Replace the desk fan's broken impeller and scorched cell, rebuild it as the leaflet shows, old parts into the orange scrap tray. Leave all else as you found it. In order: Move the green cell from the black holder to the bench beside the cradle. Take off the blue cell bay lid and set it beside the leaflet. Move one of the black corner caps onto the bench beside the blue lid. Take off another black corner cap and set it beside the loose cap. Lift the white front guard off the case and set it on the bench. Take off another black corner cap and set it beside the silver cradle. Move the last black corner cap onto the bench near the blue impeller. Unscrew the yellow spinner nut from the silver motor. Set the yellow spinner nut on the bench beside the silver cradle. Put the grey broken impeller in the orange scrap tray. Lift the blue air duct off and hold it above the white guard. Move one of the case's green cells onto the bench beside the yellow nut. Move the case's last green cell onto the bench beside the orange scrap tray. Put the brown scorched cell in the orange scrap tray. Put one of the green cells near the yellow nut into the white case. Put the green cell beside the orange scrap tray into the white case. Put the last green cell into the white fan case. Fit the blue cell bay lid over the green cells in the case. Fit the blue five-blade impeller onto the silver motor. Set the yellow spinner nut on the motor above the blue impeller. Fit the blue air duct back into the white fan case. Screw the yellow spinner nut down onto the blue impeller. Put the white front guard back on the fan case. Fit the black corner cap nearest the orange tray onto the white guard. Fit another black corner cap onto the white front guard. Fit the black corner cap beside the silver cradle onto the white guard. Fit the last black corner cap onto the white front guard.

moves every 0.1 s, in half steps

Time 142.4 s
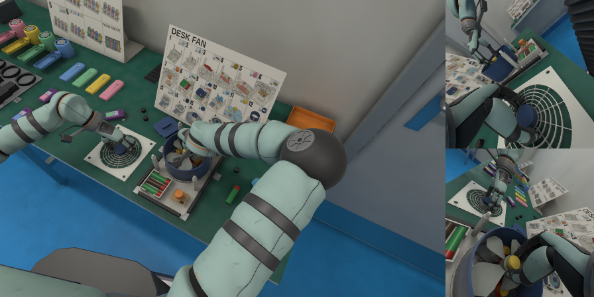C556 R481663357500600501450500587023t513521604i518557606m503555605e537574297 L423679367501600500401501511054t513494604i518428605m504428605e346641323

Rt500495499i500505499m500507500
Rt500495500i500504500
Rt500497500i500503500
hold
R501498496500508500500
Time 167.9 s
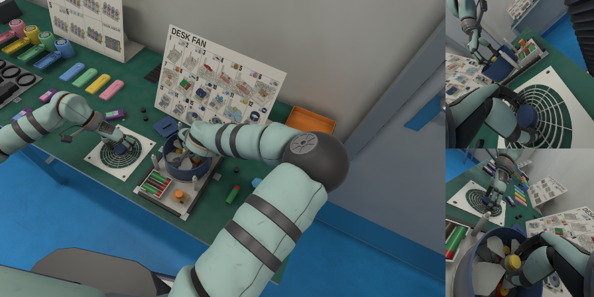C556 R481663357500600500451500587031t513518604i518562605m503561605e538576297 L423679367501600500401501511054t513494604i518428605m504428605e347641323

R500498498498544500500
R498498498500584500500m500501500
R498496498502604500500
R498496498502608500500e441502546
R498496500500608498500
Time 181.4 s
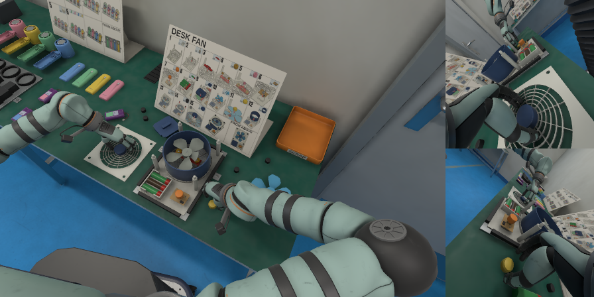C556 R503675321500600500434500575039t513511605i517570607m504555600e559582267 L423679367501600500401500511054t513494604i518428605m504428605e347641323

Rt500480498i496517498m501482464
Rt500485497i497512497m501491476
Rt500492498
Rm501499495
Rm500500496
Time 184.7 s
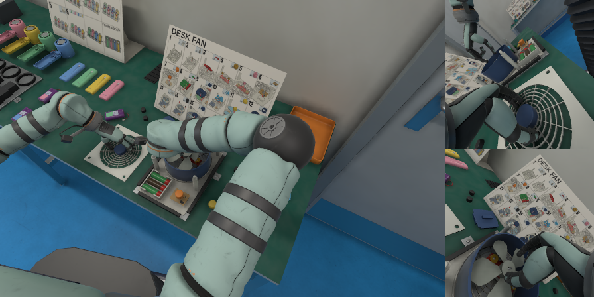C556 R479659357500600500535500594022t512515604i512563605m505537563e528576305 L423679367501600500401501511054t513494604i518428605m504428605e347641323

hold
R502496498
hold
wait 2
R499512496500486500500
R499524496500474500500
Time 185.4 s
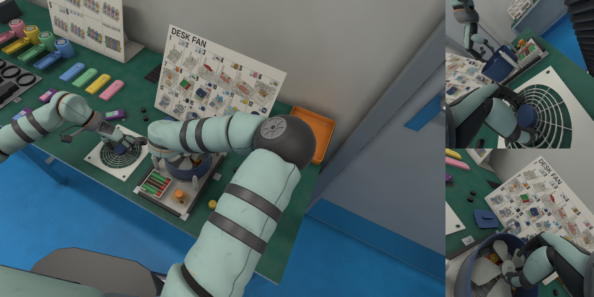C556 R480660357500600500531500595022t513515604i512563605m505537563e529577304 L423679367501600500401501511054t513494604i518428605m504428605e347641323

R501526496500480500500
R501524496
R500512498
hold
hold
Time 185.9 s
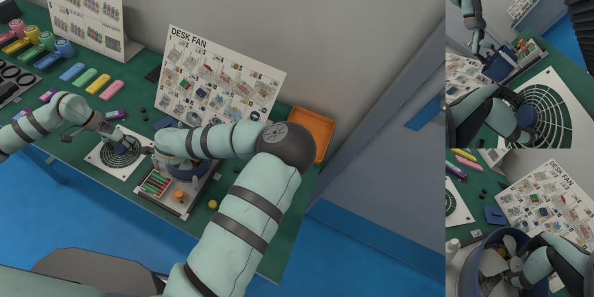C556 R480665357500600500523500597022t513515604i512563605m505537563e530580305 L423679367501600500401501511054t513494604i518428605m504428605e347641323

Rt500503500i500498500
R500498498t500505500i500496500
hold
Rt500504500i500496500
Rt500504500i500496500
Rt500499500i500496500
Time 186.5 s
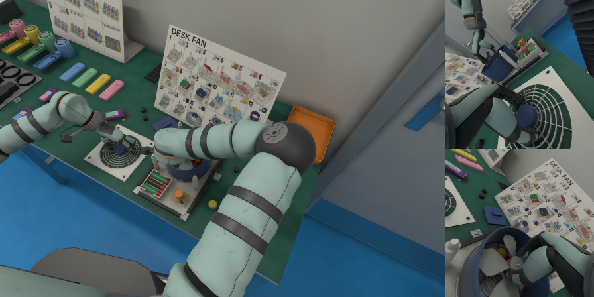C556 R480665357500600500523500597015t513520604i513559605m505537563e530580305 L423679367501600500401501511054t513494604i518428605m504428605e347641323

Rt500502500i500497500
Rt500509498i501492498m500500498
Rt501516496i502487496m500500497
Rt501517495i502485495
Rt502518495i502484496m500500497
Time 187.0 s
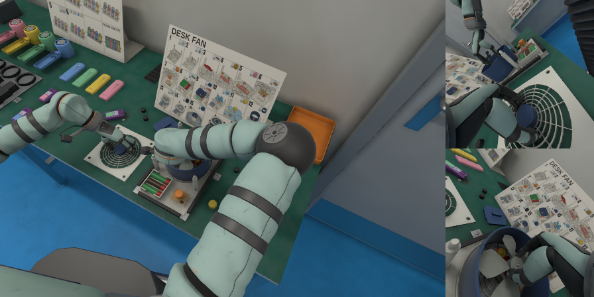C556 R480665357500600500523500597013t513522604i513557605m505537560e530580305 L423679367501600500401501511054t513494604i518428605m504428605e347641323

hold
Ri502484495m500500497
hold
hold
R500482498m500500498 L500472498
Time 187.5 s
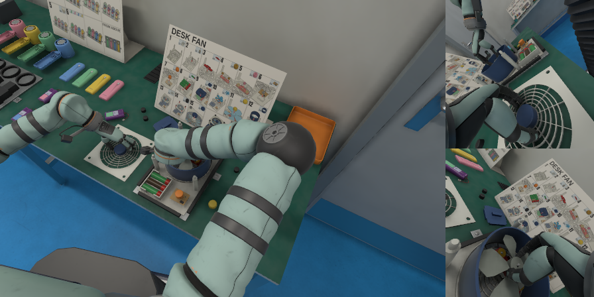C556 R479665357500600500523500597012t513522604i513556605m505537557e530580305 L423679367501600500401501511054t513494604i518428605m504428605e347641323

R500466498 L502448498t500496500i499504500m500503500
R501458496 L513448496500504498500t500491500i499509500m500508500
R502456498m500500498 L527458496499508496500t500487500i500513500m500512500
R514460504500502500500 L553462497497514492500t500488500i500511500m500512500
R531466509500504500500 L575464499496518487500t500499500i500501500m500501500
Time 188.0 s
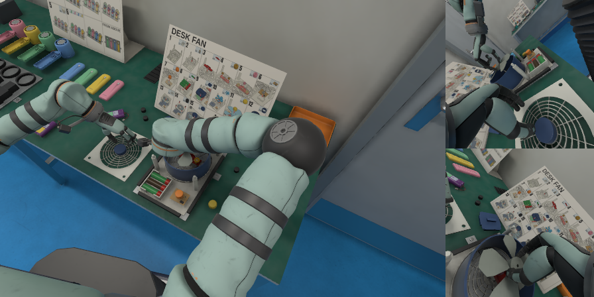C556 R481655357500600500524500597012t513522604i512556605m505537554e531574301 L430667367504600499402504517031t513483605i518440605m504439605e351636328

R558472518500508502500t501518495m500501499 L589462497496522485500t500494499i500504500m500502500
R583476528502514502500 L594460495496524483500t500498500i500502500m500503500
R596478532502516500500 L596464496496524483500i500502500m500502500
R598480532500516498500t501518494i503484495 L594470495496524483500t501492498i500506499m500504499
R585486528500514498500i503483494 L581480496496522485500t500499500i500501500m500501500
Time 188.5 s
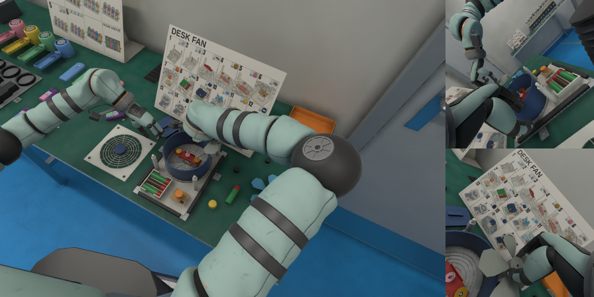C556 R503650365499600500535500594013t513522604i513557605m505538553e540573293 L456658366518598492410520538024t513478604i518443605m504442605e373630334

R566492522502512500500 L563490497497516490500t500494498i500504499m500503499
R537494511 L533494497499508494500t499503501i500498501m500500501
Rt501515496i502486496
Rt500510498i501491498 L496496497
Rt500508498i501493498
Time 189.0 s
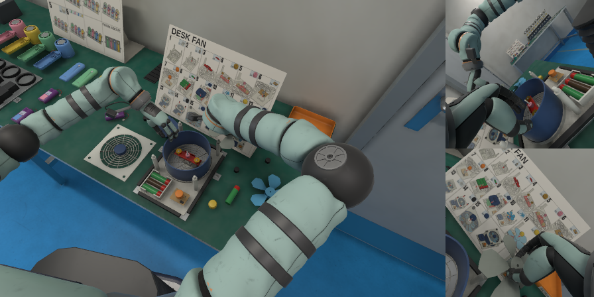C556 R512649368499600501540500592013t513522604i513557605m505538553e543574291 L465657365522597488414525545022t513478604i518443606m504443606e383628335

hold
hold
hold
hold
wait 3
R496496499 L496496497
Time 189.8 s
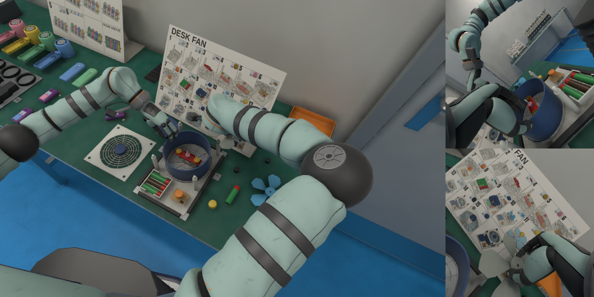C556 R512649368499600501540499592013t512522604i513558605m505538553e543574291 L465657365522597488414525545023t512479604i518443606m504443606e383628335

hold
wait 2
L496496497
R498494498
Re497504504 L498496498e506508503
Re500508502 Le503514507
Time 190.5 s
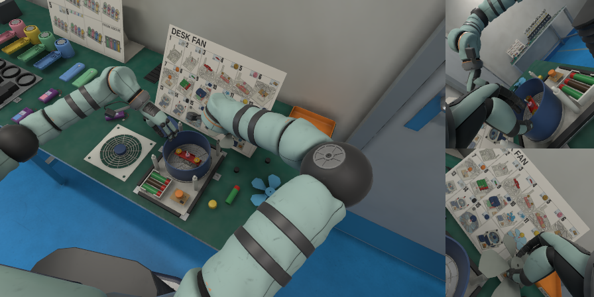C556 R512649369499600501540499592013t512522604i513558605m505538553e543574291 L464657365522597488414525545023t512479604i518443606m504443606e383628335

Re502512502 L498494498e499518510
R498494498e504514501 Le496518514
Rt502508498e504518501 Le496520516
Re506520501 Le498524516
R496492497e506522501 Le497526518
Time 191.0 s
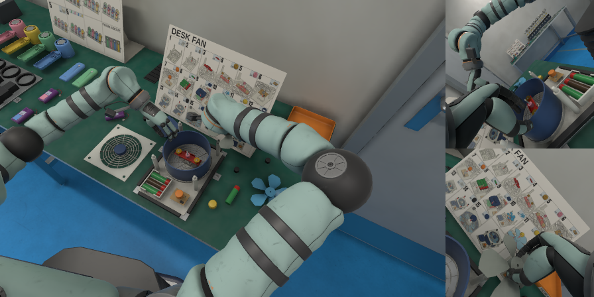C556 R512649368499600501540499592014t513522604i513557605m505538553e545577290 L464657365522597489414525545023t512479604i518443606m504443606e381635338

Re506524501 L498494498e497528520
R498494498e506528501 Le499530522
Re508530499 Le499532524
Re508532501 Le498532526
Rt500509498e508534501 Le500532526
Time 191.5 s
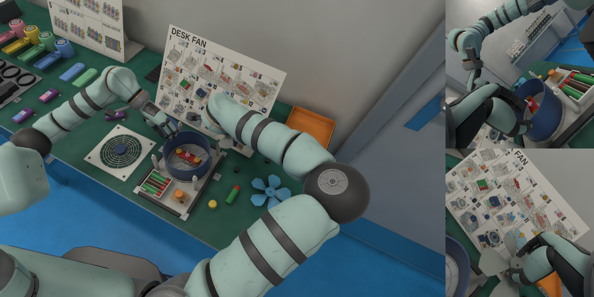C556 R512649368499600501540499592014t514522604i513557605m505538553e547585288 L464657365522597489414525545023t512479604i518443606m504443606e379643345

Rt500511498i501490498e508536503 Le502532527
Rt501513497i502488497e506538503 Le504532527
Rt501515496i502486496e505540505 Le504534527
Rt501516495i502484495e505542505 Le506534527
Rt501518494i502482494e505544507 Le506532527
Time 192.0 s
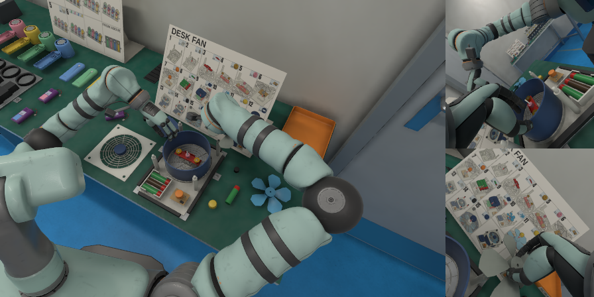C556 R512648368499600501540499592013t513523604i513557605m505538553e550595288 L464657365522597489414525545023t512479604i518443606m504443606e380653352

Re505544509 Le508532527
R498496498e505544511 Le508532527
Rt502517495e505546511 Le510530528
Re502546512 L498498498e510530528
R498498498e502542514 Le511528524
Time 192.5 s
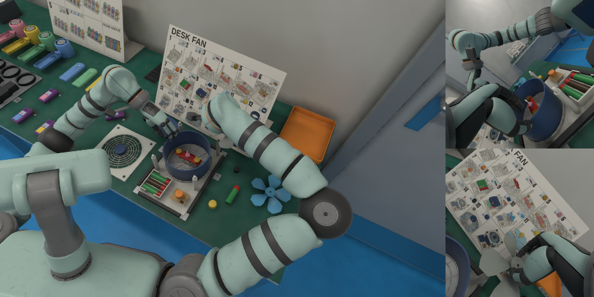C556 R512648368499600501540499592012t513523604i513557605m505538553e552608289 L464657365522597489414524545023t512479604i518443606m504443606e382661360

Re500534514 Le509524520
Rt501514496i502485496e498528514 L499498496e508518515
R496498497t500509498i501491498e498524514 Le506518513
Rt500507498i501492498e498520514 Le506514511
R498502500 L498500500
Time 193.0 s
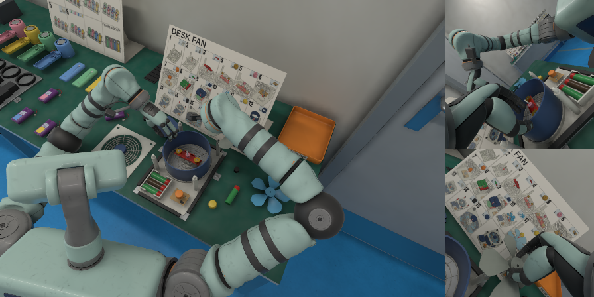C556 R511648368499600501540499592013t513522604i512558605m505538553e552615290 L464657365522597489414525545023t512479604i518443606m504443606e384666364

Re499510510 L498502500e503510505
hold
hold
hold
hold
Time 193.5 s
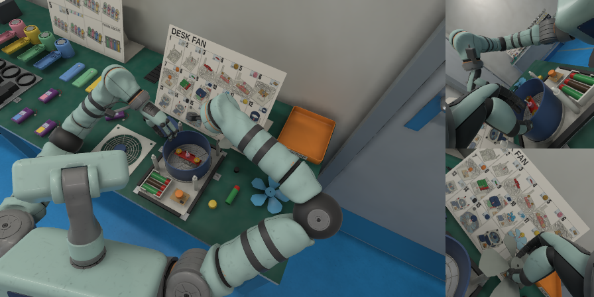C556 R511649368499600501540499592013t513522604i512557605m505538553e552617291 L464657365522597489414525545023t512479604i518443606m504443606e384667365

hold
R529482494500504500500e508514497
R560466490500510500500e520526489
R580456491500514500500t501509498e520528487
R588450492500514500500t501511498i502490498e518526488
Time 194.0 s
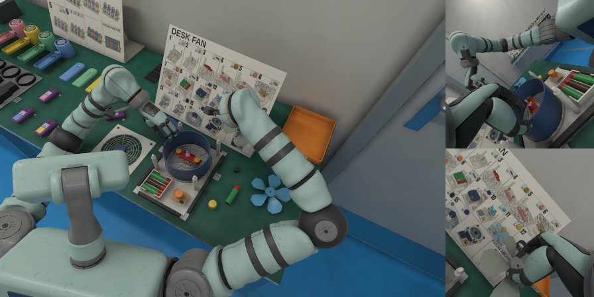C556 R525641367499600501547499588013t513522604i512557605m505538553e556621288 L464657365522597489414525545023t512479604i518443606m504443606e384667365

R592448495500516500500t501513497i502488497e513520492 L498500500
R593450501500516498500t501515496i502486496e505506493
R594460509500516498500t501516495i502484495
R598474518500518498500t501518494i503482494
R599486528502520498500
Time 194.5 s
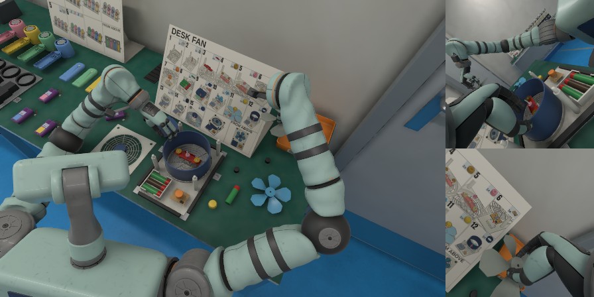C556 R552632369498600501560500580012t513523604i513557605m505538553e558623286 L464657365522597489414525545023t512479604i518443606m504443606e384667365

R596494538503520496500
R584506546503518496500
R574518549502516498500
R558542547502514498500
R546564545503512496500
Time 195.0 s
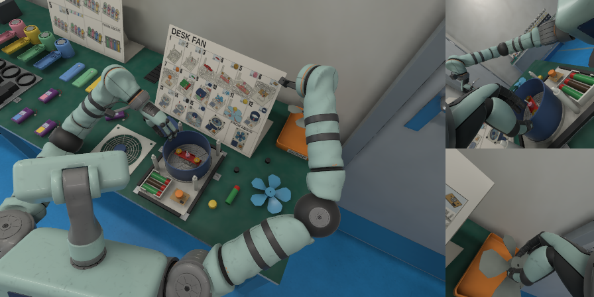C556 R573640381498600502571500570012t512523604i514557605m505538553e556624294 L464657365522597489414525545023t512479604i518443606m504443606e384667365

R542578542503510496500
R538584542502508498500
R536586544502508498500e495528536
R536584542502510498500
R530568533502508498500
